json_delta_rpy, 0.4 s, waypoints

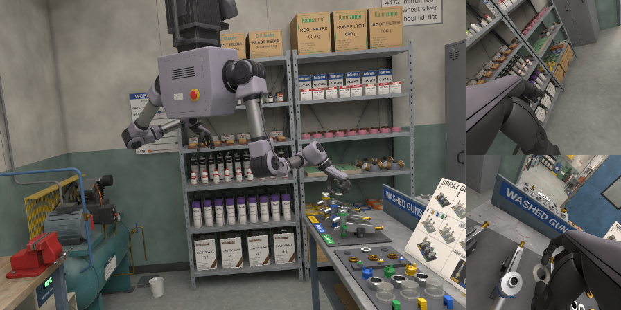R 384 -411 165, -1 2 -100, 48 -88 -3, 16, tips 16 24 109, 23 66 110, 5 45 64, -12 42 57, -28 40 52. L 401 362 363, 0 0 -100, -100 0 0, 96, tips 15 12 123, 26 -105 124, 5 -106 125, -16 -106 122, -40 -102 103. Base. Camera -1149 -1055 583, 78 62 -13, 61 -79 -8

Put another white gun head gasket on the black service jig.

{"right": {"position": {"x": 15.1, "y": 31.9, "z": -16.0}, "rotation": {"roll": 0.1, "pitch": 0.1, "yaw": 0.0}, "grip": 0.01, "thumb": {"thumb_x": 0.9, "thumb_y": 3.4, "thumb_z": -1.4}, "index": {"index_x": 0.0, "index_y": -4.5, "index_z": -2.0}, "middle": {"middle_x": 0.0, "middle_y": -0.5, "middle_z": 2.0}, "ring": {"ring_x": 0.0, "ring_y": -0.8, "ring_z": 2.0}, "little": {"little_x": 0.0, "little_y": -1.0, "little_z": 1.7}}, "left": {"position": {"x": 0.1, "y": -0.1, "z": 0.0}, "rotation": {"roll": -0.1, "pitch": 0.0, "yaw": 0.0}}, "base": {"forward": 0.1, "left": 0.1, "turn_left": 0.0}}
